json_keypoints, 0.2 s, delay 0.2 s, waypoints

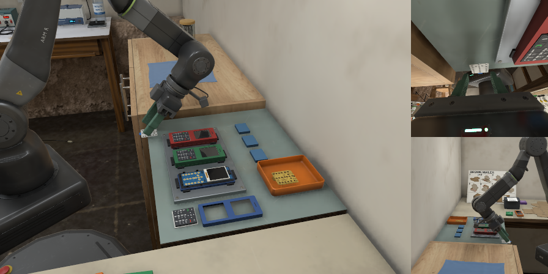R 362 -141 24, -53 35 -77, -55 -84 0, 50. Camera -47 -774 469, 59 59 -55, 70 -71 -1
{"arm": {"points": [425.8, -182.6, 116.8, 381.1, -111.2, 24.3, 342.7, -170.2, 24.2]}}

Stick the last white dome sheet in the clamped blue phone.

{"arm": {"points": [428.0, -186.1, 110.0, 376.7, -110.2, 24.9, 338.2, -169.2, 24.7]}}
